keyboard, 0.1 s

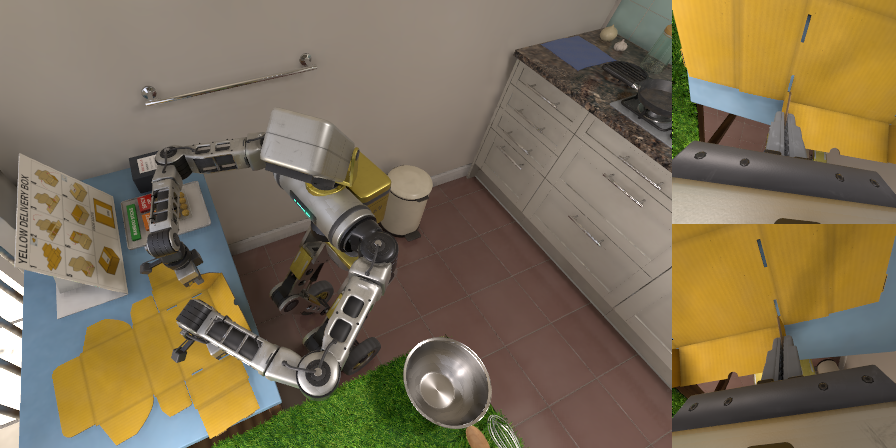R -366 981 534, 13 99 8, -53 1 85, 2. L -248 981 348, 13 99 8, -53 0 85, 2. Base. Camera 1057, 2 80 60, 100 -3 0

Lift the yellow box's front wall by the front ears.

R> a3 f4 s2 i3 q1 l4 x2 L> a1 f3 i3 q1 l5 x2
